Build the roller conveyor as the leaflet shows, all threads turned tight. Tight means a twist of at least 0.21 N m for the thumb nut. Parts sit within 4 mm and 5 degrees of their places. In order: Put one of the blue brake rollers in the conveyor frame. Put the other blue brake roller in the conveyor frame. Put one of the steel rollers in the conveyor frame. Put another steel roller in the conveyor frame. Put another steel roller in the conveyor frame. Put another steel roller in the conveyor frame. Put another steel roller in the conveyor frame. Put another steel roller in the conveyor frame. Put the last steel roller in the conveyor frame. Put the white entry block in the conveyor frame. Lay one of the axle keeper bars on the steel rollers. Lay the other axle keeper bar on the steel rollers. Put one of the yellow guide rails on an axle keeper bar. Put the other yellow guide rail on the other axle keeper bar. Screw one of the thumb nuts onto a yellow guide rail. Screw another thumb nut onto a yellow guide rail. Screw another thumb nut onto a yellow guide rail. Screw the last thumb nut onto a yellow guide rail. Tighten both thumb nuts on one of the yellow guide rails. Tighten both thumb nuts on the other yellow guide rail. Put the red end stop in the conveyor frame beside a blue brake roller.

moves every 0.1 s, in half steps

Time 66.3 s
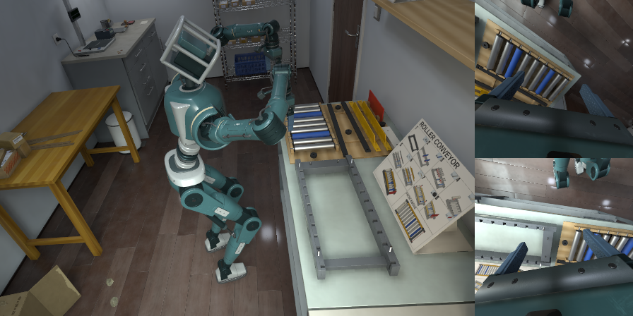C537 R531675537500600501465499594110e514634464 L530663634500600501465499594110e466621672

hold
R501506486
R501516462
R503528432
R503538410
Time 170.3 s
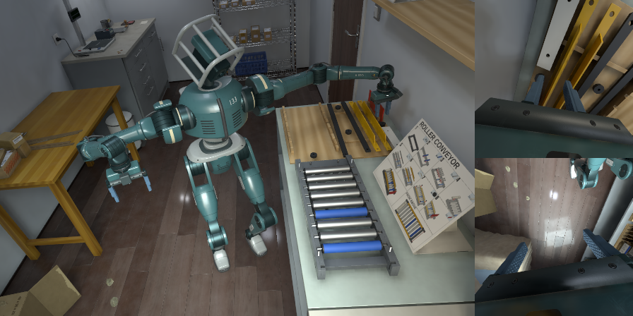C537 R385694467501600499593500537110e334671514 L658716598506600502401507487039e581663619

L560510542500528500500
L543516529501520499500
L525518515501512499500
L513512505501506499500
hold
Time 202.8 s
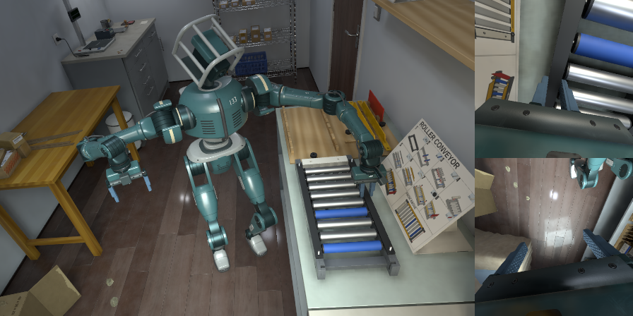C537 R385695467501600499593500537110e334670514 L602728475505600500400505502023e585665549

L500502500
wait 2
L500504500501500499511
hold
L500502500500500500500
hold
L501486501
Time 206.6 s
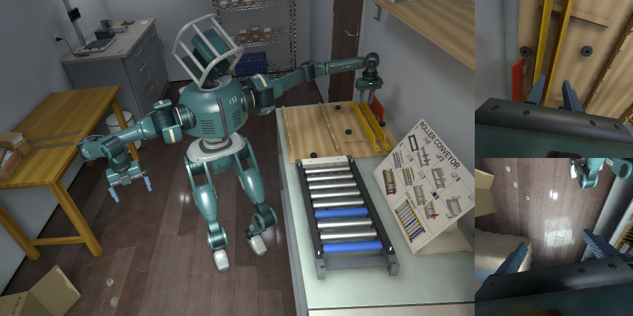C537 R385695467501600499593500537110e334670514 L642707614500600501400500501034e570666634

hold
L500516497500500497486
L500534497
L500550500
L500558500
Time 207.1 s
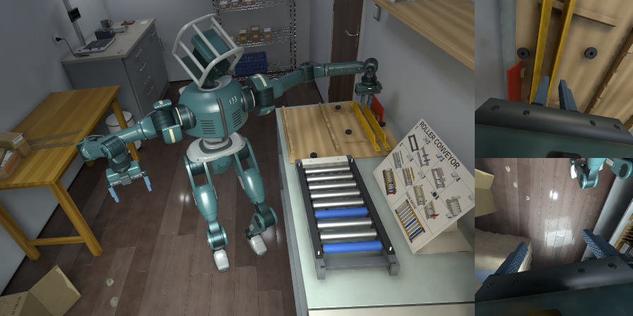C537 R385695467501600499593500537110e334670514 L642715614501600501400501501020e569667635

L499562499
L499562499e500518500
L500556500
L500546500
L500532500
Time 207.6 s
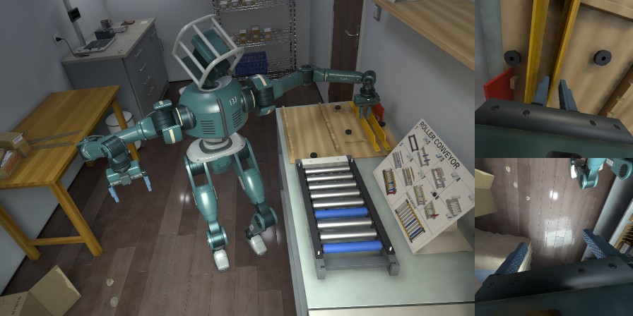C537 R385694467501600499593500537110e334670514 L641729614501600501400501501020e569670635

L500524500
hold
L500504500
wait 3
L500500500500500500480
hold
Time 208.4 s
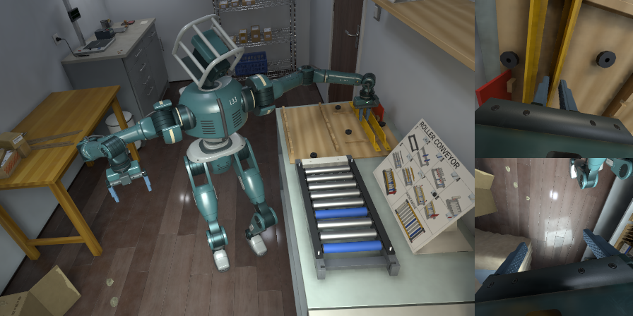C537 R385695467501600499593500537110e334670514 L641731614501600501400501501020e569671635

hold
hold
hold
hold
L500486500
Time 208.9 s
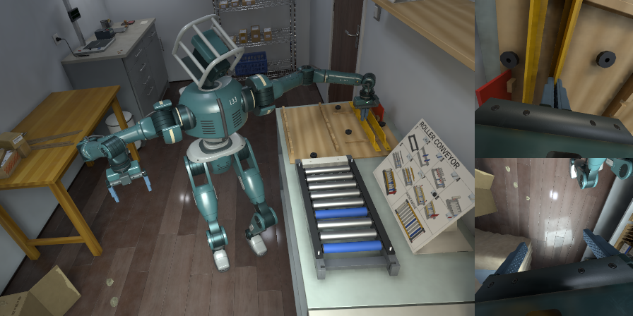C537 R385695467501600499593500537110e334670514 L641731614501600501400501501003e569671635

L500462500
L496432498
L489406494e497486506
L466412477e488496514
L430442453e469506528
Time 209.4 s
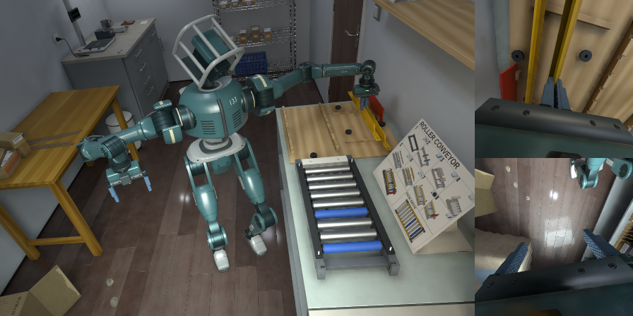C537 R385695467501600499593500537110e334671514 L638714611501600501400501501003e567668637

L407472436e462492535
L399488427e462486532
L402498419500500503500
L409500409
L417502400e510500493
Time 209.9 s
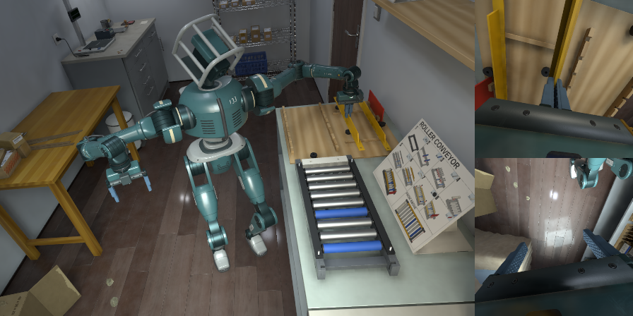C537 R385694467501600499593500537110e334670514 L612710589502600502400502501003e560666643

L423500394e528504477
L430500391e541504465
L435498386
L438500384
L439500385
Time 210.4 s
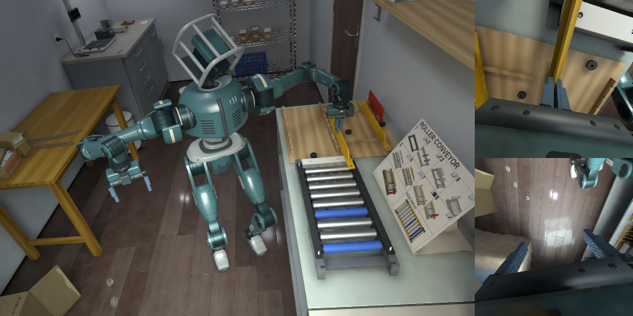C537 R385695467501600499593500537110e334670514 L594711560501600501400501501003e571665633

L439500388
L437498387
L439498388
L440498387
L442498388
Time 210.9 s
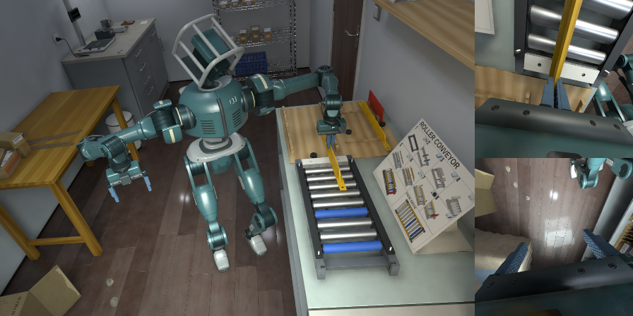C537 R385695467501600499593500537110e334670514 L580711533501600501400501501003e587662608

L440496387
L442498388
L442498388e507488372
L440498387e496484371
L440496387
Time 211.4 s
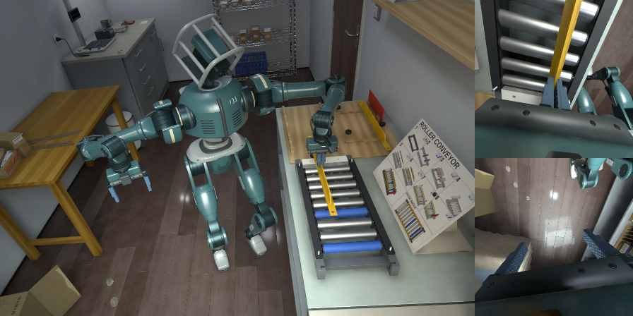C537 R385695467500600499593500537110e334670514 L562711500501600501400501501003e591660573

L440498390
L440498390
L444500397
L452504409
L465510432
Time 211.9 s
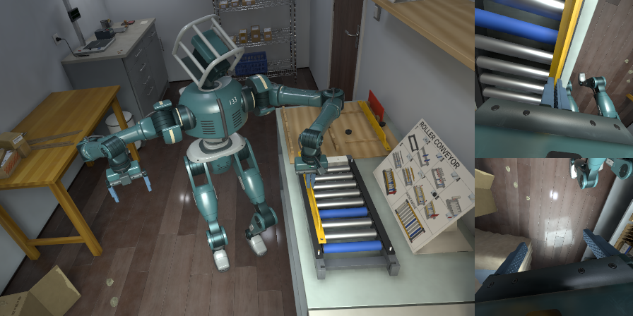C537 R385695467501600499593500537110e334670514 L547712474501600501400501501003e582659543

L478518455
L493516477
L498508491499500501500
hold
hold
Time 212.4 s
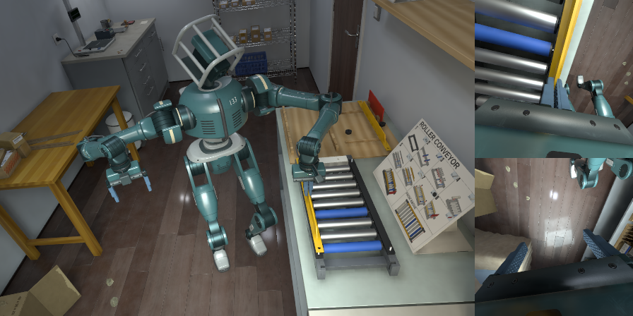C537 R385695467501600499593500537110e334671514 L545715469500600500400500501003e578661537

hold
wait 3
L500516500
L501532499
L503536500
L500524500
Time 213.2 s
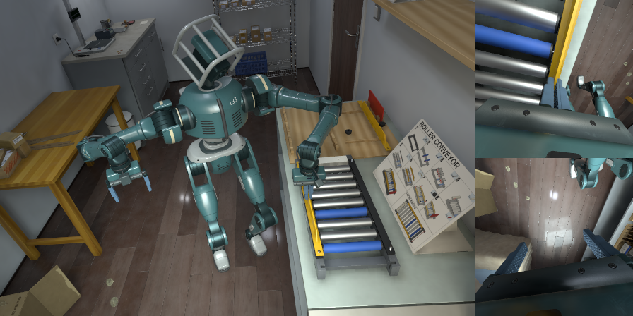C537 R385695467501600499593500537110e334671514 L545720469500600500400500501003e578663537

L499514501499500499500
hold
hold
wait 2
L500504500500500500516
hold
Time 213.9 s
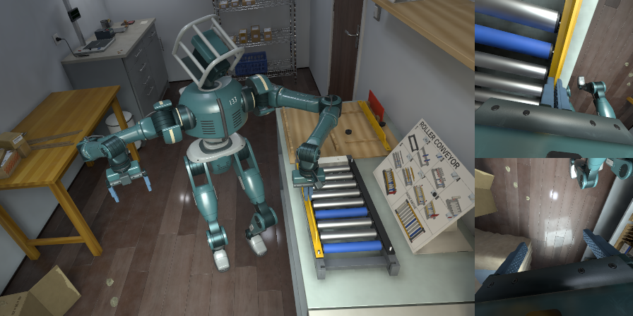C537 R385695467501600499593500537110e334671514 L545721470501600500400501501007e578664537

hold
hold
L503486503
L508464509
L523452531
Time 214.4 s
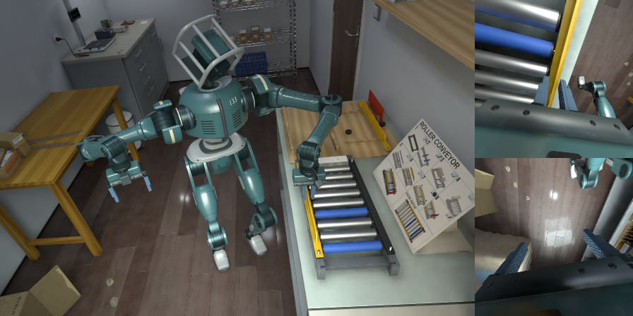C537 R385695467501600499593500537110e334671514 L546720470501600500400501501019e579662538

L543458559e535476563
L563472584
L573486598
L577494603501500501500
L577496603
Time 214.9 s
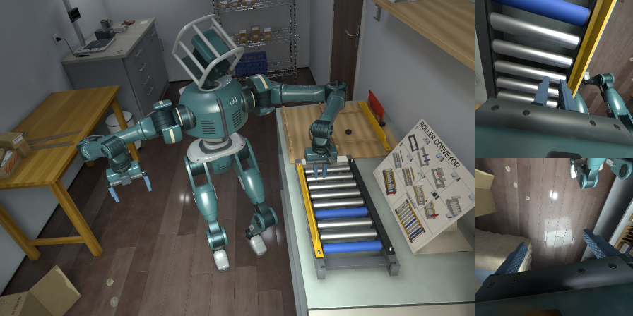C537 R385695467501600499593500537110e334670514 L562712491501600499400501501019e589660562

L579496604
L577496603
L579496604
L577496606
L576498604
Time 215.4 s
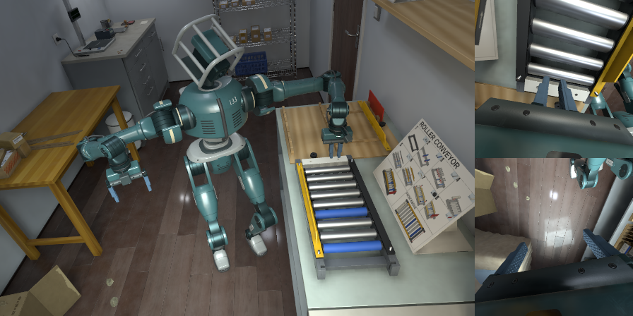C537 R385695467501600499593500537110e334670514 L583711519500600500400500501019e590662594

L576496601
L579496601
L579496604
Re501500499 L579496604e462512575
L579496604e464514565
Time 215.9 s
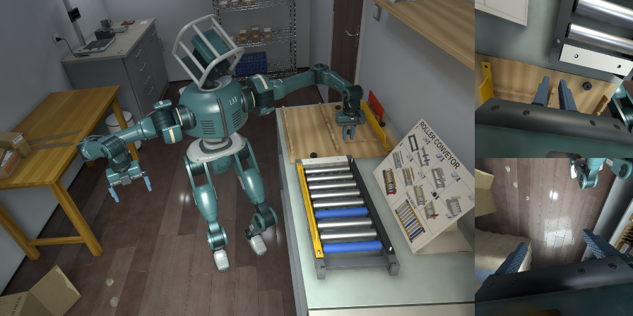C537 R385695467501600499593500537110e334670514 L601710544500600500400500501019e582663618

L577498603e466514552
L576498601
L579496601500502500500
L579496604
L577496603
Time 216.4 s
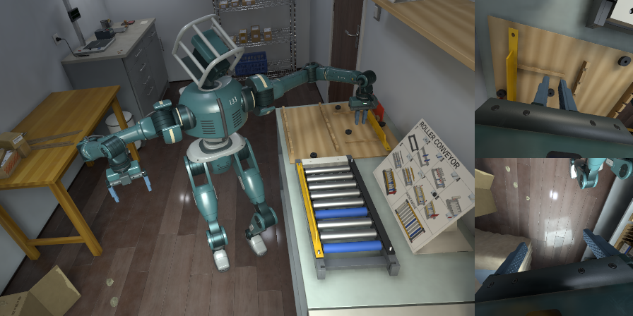C537 R385695467501600499593500537110e334670514 L624708574500600500400500502019e574665630

L577496603e495500507
L580496603e503500497
L579496601e510498488
L575496594e514496479
L568496587500500497500
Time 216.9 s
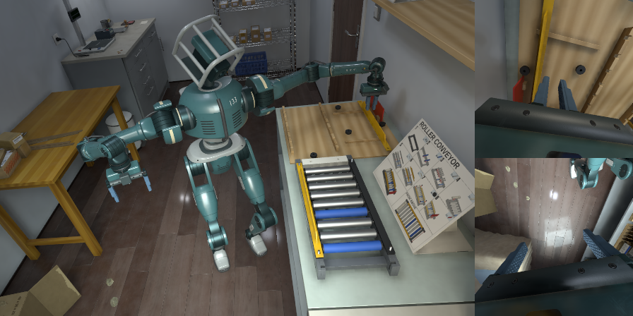C537 R385694467501600499593500537110e334671514 L644707602499600500400499501019e575664628

L556498568
L543498550
L527498530
L514498512
L504500502
